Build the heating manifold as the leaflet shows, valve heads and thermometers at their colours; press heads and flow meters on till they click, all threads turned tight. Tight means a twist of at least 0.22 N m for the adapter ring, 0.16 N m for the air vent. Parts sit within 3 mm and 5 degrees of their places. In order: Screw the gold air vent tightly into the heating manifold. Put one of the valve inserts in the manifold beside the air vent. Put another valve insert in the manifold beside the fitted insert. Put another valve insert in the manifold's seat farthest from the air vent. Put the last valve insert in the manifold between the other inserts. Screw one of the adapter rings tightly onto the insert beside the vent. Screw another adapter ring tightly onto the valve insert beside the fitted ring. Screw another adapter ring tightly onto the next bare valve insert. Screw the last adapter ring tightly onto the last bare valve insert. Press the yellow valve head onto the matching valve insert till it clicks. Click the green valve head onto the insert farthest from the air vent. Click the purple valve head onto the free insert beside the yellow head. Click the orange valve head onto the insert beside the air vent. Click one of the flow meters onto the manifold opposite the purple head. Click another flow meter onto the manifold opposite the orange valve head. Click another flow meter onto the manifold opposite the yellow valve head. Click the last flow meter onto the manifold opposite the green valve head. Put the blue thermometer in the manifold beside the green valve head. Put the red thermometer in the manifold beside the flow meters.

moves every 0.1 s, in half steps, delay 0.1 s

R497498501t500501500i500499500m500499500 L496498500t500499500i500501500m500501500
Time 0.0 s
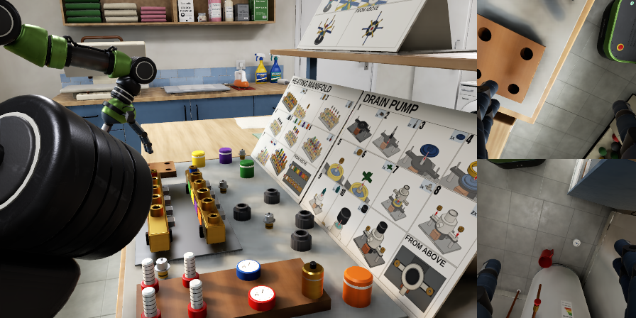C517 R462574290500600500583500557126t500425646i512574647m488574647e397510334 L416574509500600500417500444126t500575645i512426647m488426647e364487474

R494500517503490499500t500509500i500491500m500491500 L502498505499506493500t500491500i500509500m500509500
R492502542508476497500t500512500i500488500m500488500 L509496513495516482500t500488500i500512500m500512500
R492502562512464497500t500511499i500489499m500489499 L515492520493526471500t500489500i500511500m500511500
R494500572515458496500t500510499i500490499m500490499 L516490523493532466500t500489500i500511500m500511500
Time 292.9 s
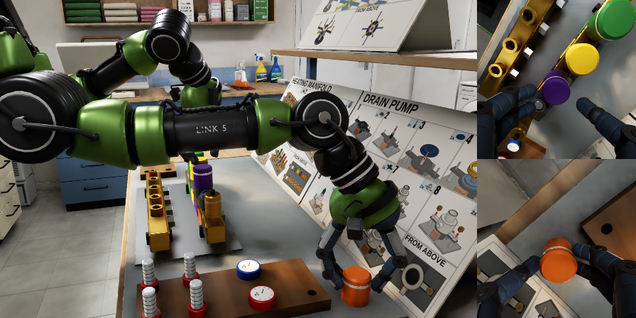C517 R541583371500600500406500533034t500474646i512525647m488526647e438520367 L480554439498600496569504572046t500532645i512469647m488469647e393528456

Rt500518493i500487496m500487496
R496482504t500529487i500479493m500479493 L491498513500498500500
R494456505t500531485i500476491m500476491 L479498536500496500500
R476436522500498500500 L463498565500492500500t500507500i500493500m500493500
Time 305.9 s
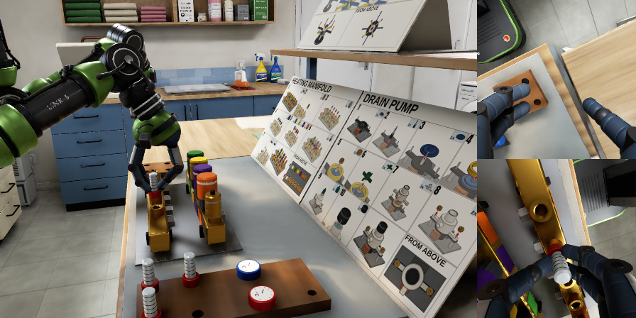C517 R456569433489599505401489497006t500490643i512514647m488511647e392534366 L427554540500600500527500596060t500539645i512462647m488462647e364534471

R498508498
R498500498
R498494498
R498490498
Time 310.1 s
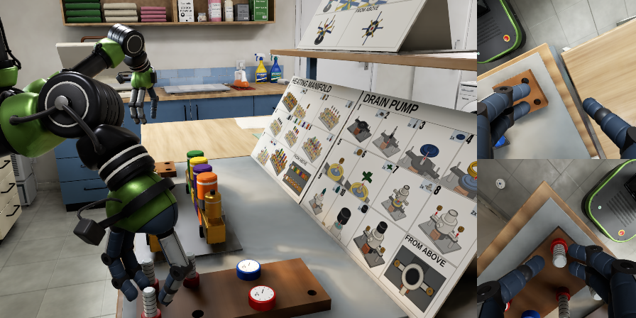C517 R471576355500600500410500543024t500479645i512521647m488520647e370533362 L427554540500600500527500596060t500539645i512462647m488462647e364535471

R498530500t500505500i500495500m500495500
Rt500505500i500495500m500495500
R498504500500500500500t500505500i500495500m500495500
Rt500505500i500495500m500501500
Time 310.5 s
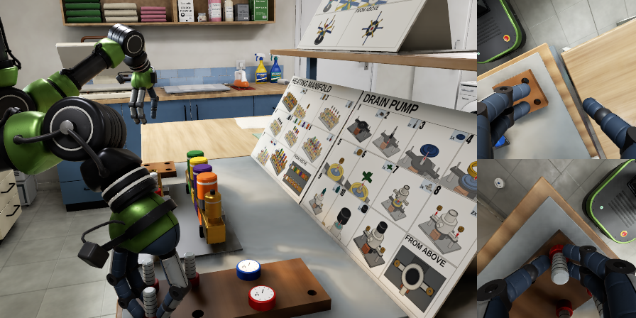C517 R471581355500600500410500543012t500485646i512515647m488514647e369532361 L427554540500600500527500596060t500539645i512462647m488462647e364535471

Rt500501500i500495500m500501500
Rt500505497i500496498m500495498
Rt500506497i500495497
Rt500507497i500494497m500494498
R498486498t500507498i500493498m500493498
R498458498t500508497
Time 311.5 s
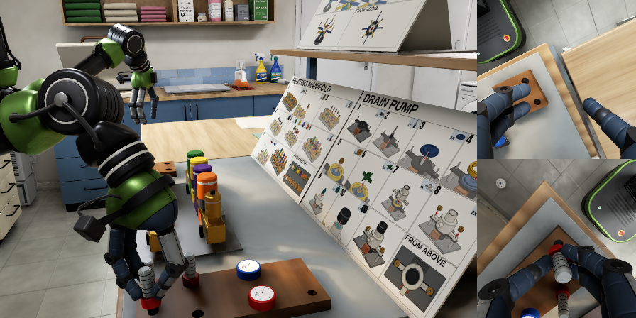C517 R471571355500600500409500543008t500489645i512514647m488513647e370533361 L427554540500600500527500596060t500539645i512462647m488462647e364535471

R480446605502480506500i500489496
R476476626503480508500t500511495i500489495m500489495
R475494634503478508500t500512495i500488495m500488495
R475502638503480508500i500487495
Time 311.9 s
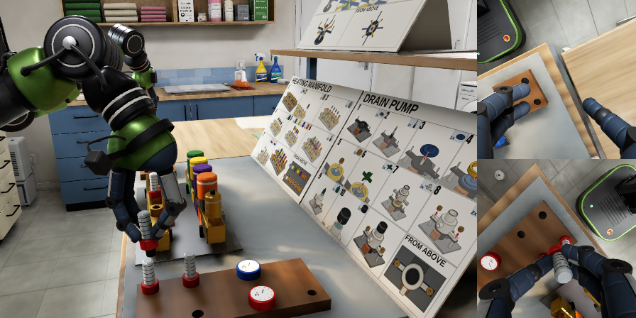C517 R468559370498600500406498534008t500489644i512514647m488513647e374533358 L427554540500600500527500596060t500539645i512462647m488462647e364535471

R475506638504478506500t500513494i500487494m500487494
R475506638504480506500
R475506638504478506500t500514493i500485494m500486494
R475506638503480508500
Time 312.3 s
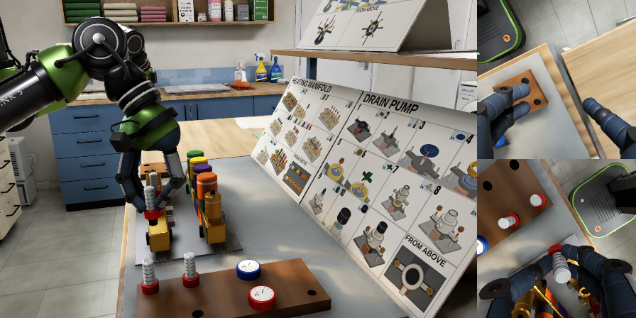C517 R464560393494600501403494522006t500490644i512514647m488513647e380534357 L427554540500600500527500596060t500539645i512462647m488462647e364535471

R476506624504480506500t500516492i500484493m500485493
R480504601502484506500
R486502569t500517492i500483493m500484493
R491502537
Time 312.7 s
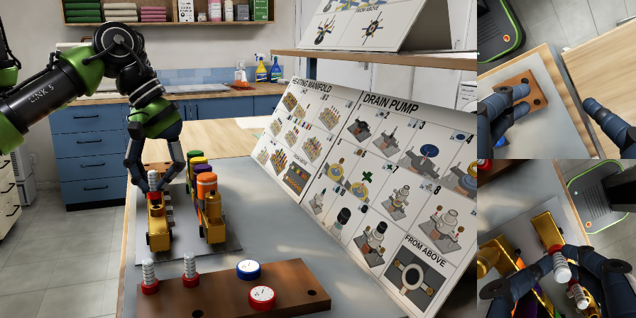C517 R460561414490600500401490511006t500490644i512514647m488513647e389535362 L427554540500600500527500596060t500539645i512462647m488462647e364535471

R495500514502498502500t500518491i500482492m500482492
R498500502t500515493i500485493m500485494
hold
hold
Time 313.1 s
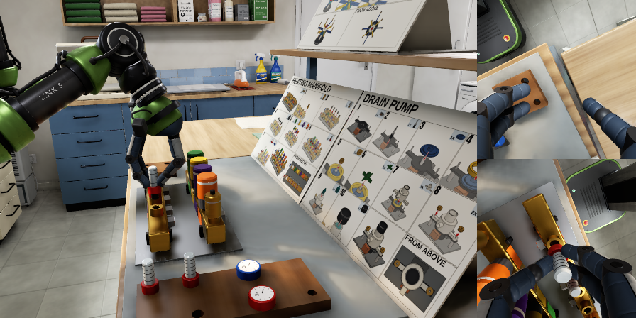C517 R459561419489599500401489508006t500490644i512514647m488513647e391535364 L427554540500600500527500596060t500539645i512462647m488462647e364535471

hold
R498512498504500498500
R498524498
R498532496504500498500
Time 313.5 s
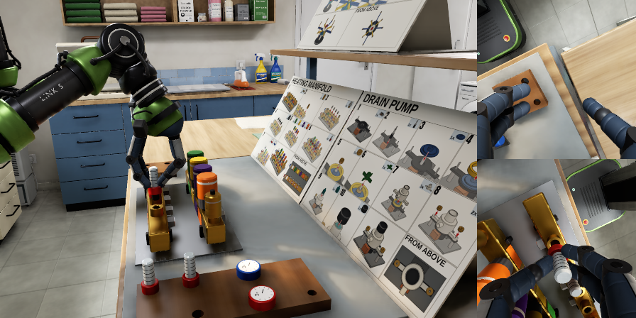C517 R460562419489599501401489508006t500490644i512514647m488513647e391535364 L427554540500600500527500596060t500539645i512462647m488462647e364535471

R500532498
R498530498
R498530498
R498530498
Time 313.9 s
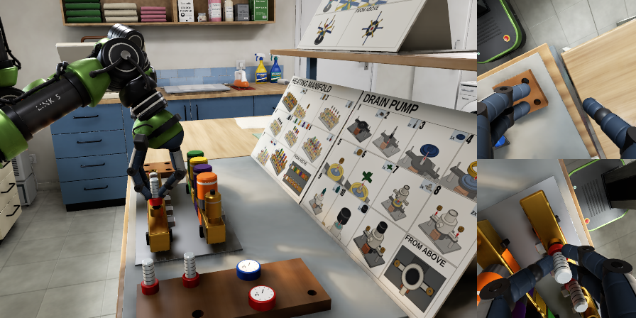C517 R460567419489599503401489508006t500490644i512514647m488513647e389535362 L427554540500600500527500596060t500539645i512462647m488462647e364535471

R500528498
R498526498t500516493i500483493m500484493
Rt500518491i500481492m500482492
R498514498t500520489i500478490m500479490
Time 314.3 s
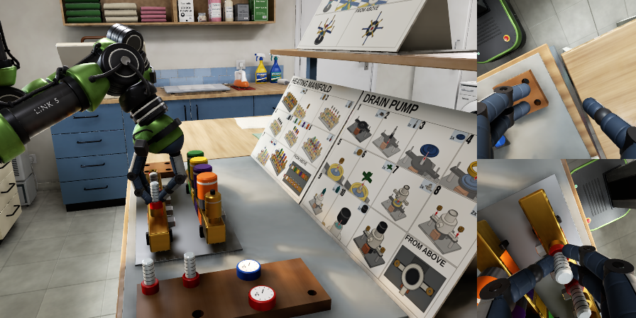C517 R460569419490599503401490508006t500491643i512515647m488514647e388534361 L427554540500600500527500596060t500539645i512462647m488462647e364534471

R498506498t500521489m500478490
R498498498
R496492498
R496490498
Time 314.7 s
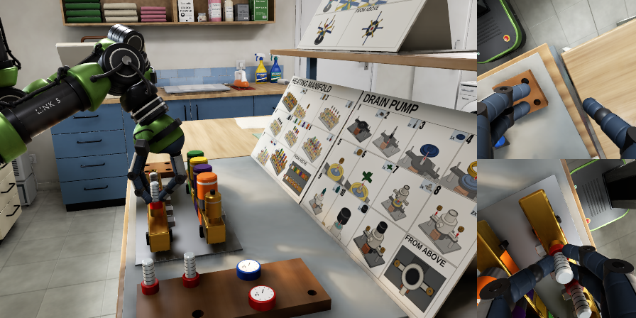C517 R460569419489599503401489508006t500491643i512515647m488514647e388535361 L427554540500600500527500596060t500539645i512462647m488462647e364535471

Rt500519490i500479491m500480491
Rt500520489i500479490m500480490
Rt500521488i500478489m500479489
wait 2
R498492498t500519490i500480491m500481491
R498494498t500507496i500490495m500491495
R498496498t500494501i500501498m500502498
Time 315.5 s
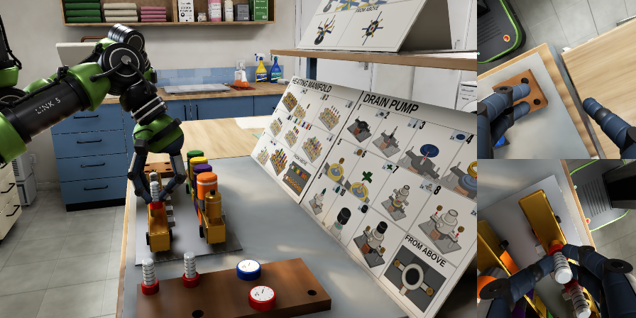C517 R460569419489599503401489508006t500491643i512515647m488513647e388535361 L427554540500600500527500596060t500539645i512462647m488462647e364535471

R498492498t500489502i500505499m500506499
R498474498t500489502i500506500m500507500
R500448498i500505501
R500414494500502498500t500498500i500502500m500502500
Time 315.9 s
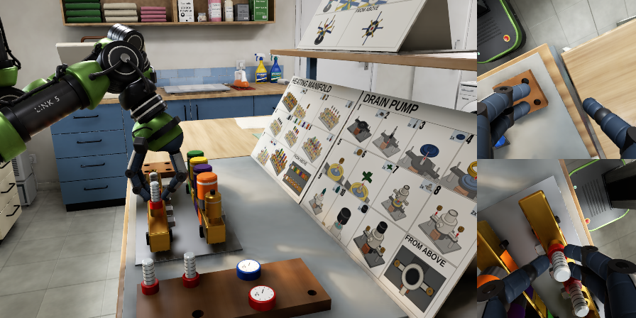C517 R459567419489599503401489508019t500481645i512518646m488517646e388535361 L427554540500600500527500596060t500539645i512462647m488462647e364534471

R501398482t500498500i500503500m500503500
R504416448498504496500
R509456412498506496500
R511500387496508494500
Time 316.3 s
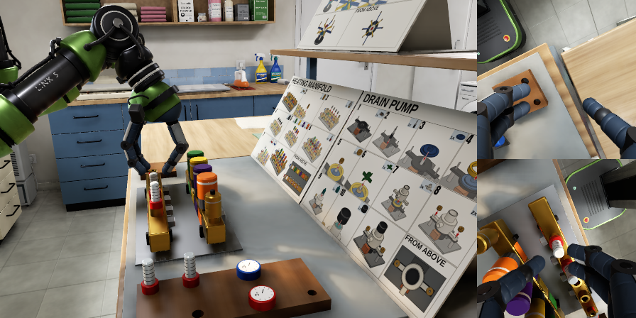C517 R460551415491600503401491509027t500478645i512522646m488521646e390535363 L427554540500600500527500596060t500539645i512462647m488462647e364535471

R514528377496508494500
R514542375497506492500
R514546377497506492500
R514548379497506492500
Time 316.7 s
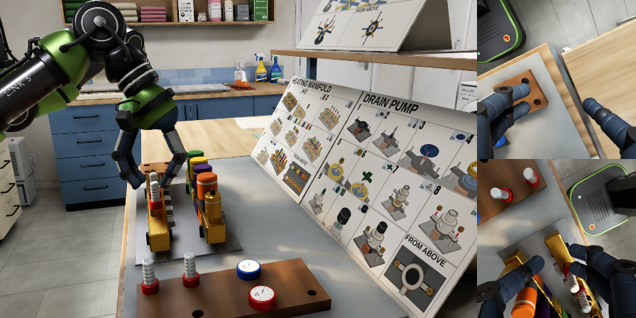C517 R463556394495600502401495514028t500477645i512522646m488522646e378534356 L427554540500600500527500596060t500539645i512462647m488462647e364535471

R513546383497508492500
R510540400497506492500
R508530424
R504518454498502496500
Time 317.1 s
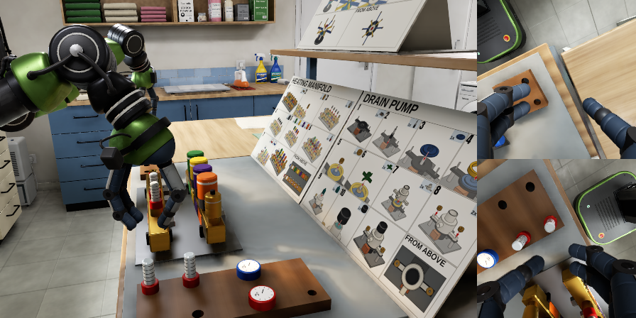C517 R465562377498600501402498517028t500477645i512522646m488522646e370533356 L427554540500600500527500596060t500539645i512462647m488462647e364535471

R502508478498502498500
R499502492
hold
hold
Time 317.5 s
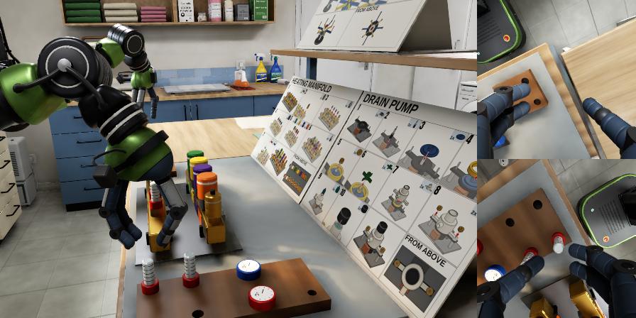C517 R466565372500600500402500519028t500477645i512522646m488522646e368532357 L427554540500600500527500596060t500539645i512462647m488462647e364535471

R498522500
R498546500
R498568500
R498574500t500504500i500496500m500496500
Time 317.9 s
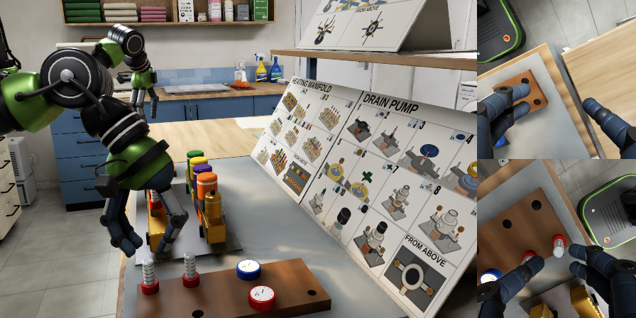C517 R466571372500600500402500519028t500477645i512522646m488522646e366532357 L427554540500600500527500596060t500539645i512462647m488462647e364535471

R498566500t500505500i500495500m500495500
R498550500t500505500
R498530500t500505500i500495500m500495500
Rt500505500i500495500m500495500
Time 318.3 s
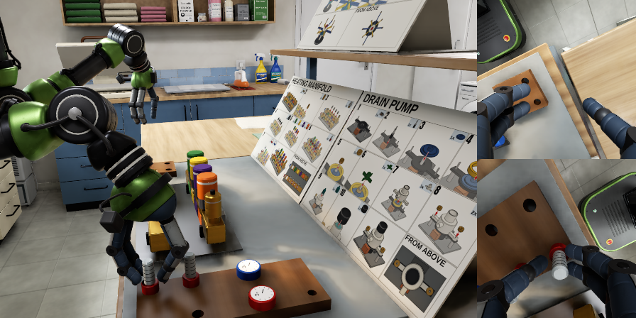C517 R466580372500600500402500519018t500482645i512518646m488518646e365532356 L427554540500600500527500596060t500539645i512462647m488462647e364535471

Rt500505500i500495500m500495500
Rt500505500i500501500m500495500
Rt500499500i500501500m500495500
R498500498t500499500m500494500
Rm500493499
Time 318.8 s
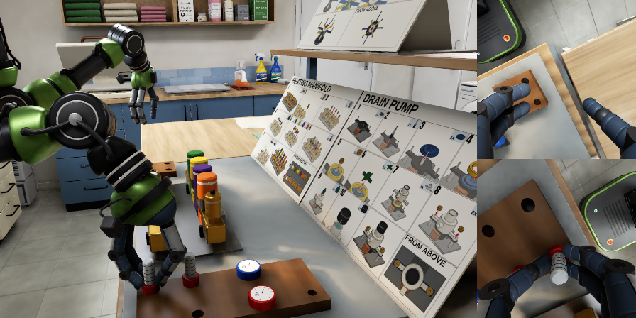C517 R466581372500600500402500519012t500486646i512516647m488514647e365531356 L427554540500600500527500596060t500539645i512462647m488462647e364535471

Rm500493499
R498486498t500503499i500499500m500497499
R500458498t500508497i500495498m500493497
R500422500
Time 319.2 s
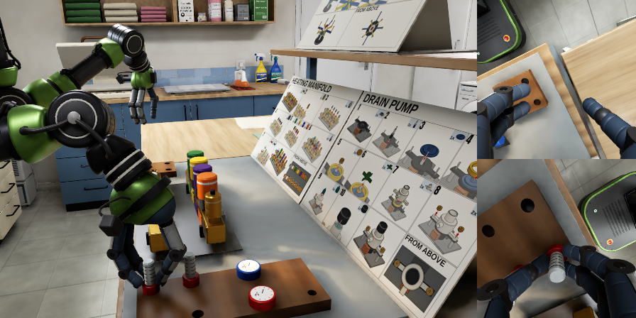C517 R466580372500600500402500519011t500485646i512515647m488511648e365531356 L427554540500600500527500596060t500539645i512462647m488462647e364535471

R500388502500498500500t500506497i500495498m500494497
R495374516500496502500t500506498i500494498
R489374539500492504500t500506498i500493498
R484396573502490504500t500507498i500491497m500499500
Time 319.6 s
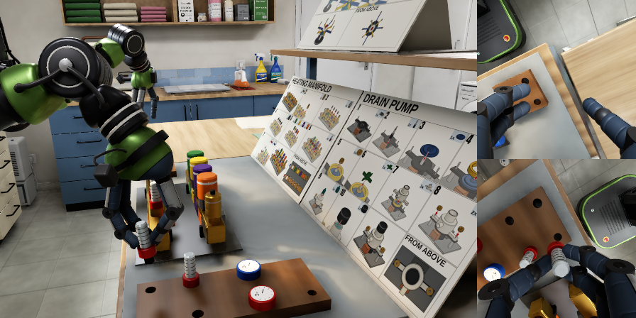C517 R466562373500600500402500517004t500489644i512515646m488505645e368532357 L427554540500600500527500596060t500539645i512462647m488462647e364535471

R480430605502488506500t500507497m500499500
R476462626502488506500t500508497i500489496
R473482636502488506500i500488496m500498500
R471490640502488506500t500509496i500487495
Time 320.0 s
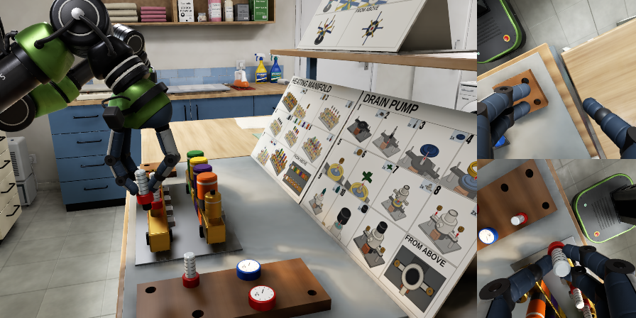C517 R462550393497600500401497510003t500490644i512515646m488504645e380534357 L427554540500600500527500596060t500539645i512462647m488462647e364535471

R470494642501486508500t500510496i500486495m500497500
R472494642501486508500t500511495i500485494m500497499
R472496642502486506500
R472496642502488506500t500513494i500483493m500498499
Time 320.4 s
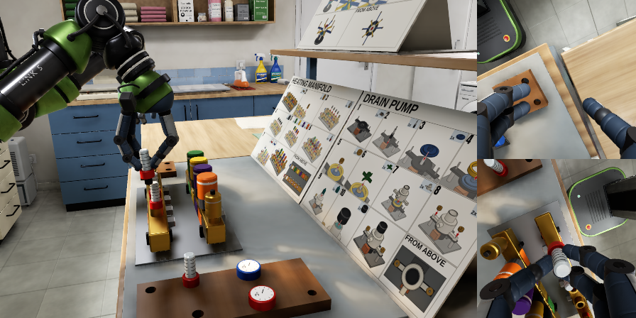C517 R458549414494600500400494503001t500490644i512515646m488502645e389535362 L427554540500600500527500596060t500539645i512462647m488462647e364535471

R470496642502488506500
R473508632502488506500t500513494m500493496
R477534616502488506500
R483556585502490504500t500514493i500481492m500493496
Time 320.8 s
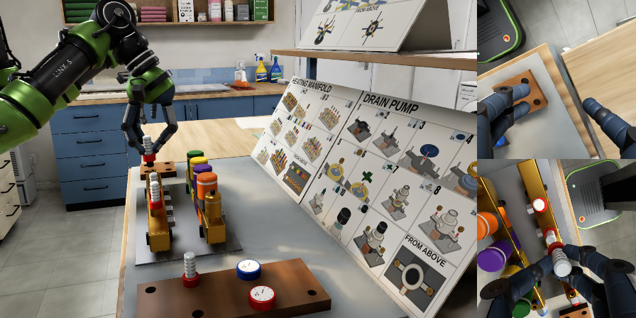C517 R454550437491600499401491496000t500490644i512515646m488500643e397533374 L427554540500600500527500596060t500539645i512462647m488462647e364535471

R490568547
R495558516t500516492i500480491m500494497
R498536500
Rt500517491i500479490m500493496
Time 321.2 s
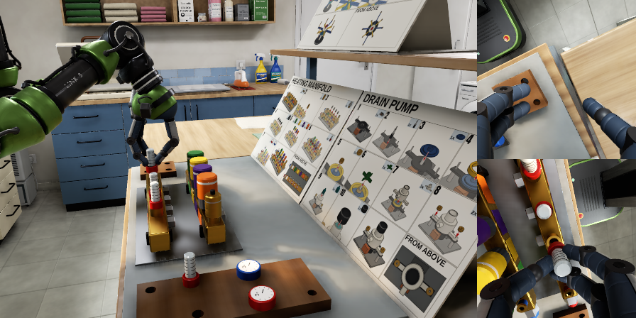C517 R452560446489599499401489492000t500490644i512515646m488498642e398533377 L427554540500600500527500596060t500539645i512462647m488462647e364535471

Rt500512495i500483493m500498499
Rt500507498i500486495m500501501
hold
R498500500t500508497
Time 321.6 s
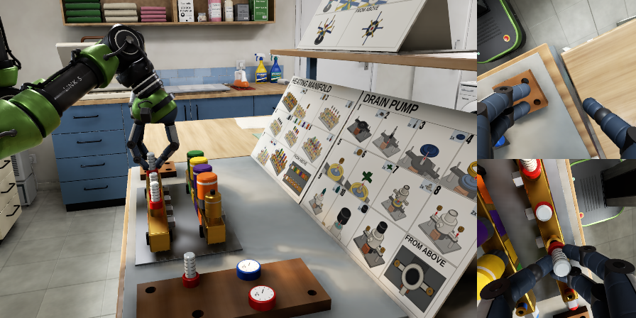C517 R452561446489599499401489492000t500490645i512515646m488499643e398533376 L427554540500600500527500596060t500539645i512462647m488462647e364535471

R500510502498500506500
R502522506495500510500
R502530506495500510500
R502532504
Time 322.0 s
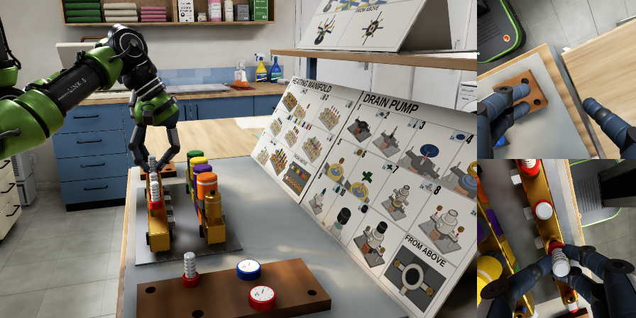C517 R453564447485599497401485493000t500490645i512515647m488499644e399533378 L427554540500600500527500596060t500539645i512462647m488462647e364535471

R500530502
R498530498
R496530498
R498528498
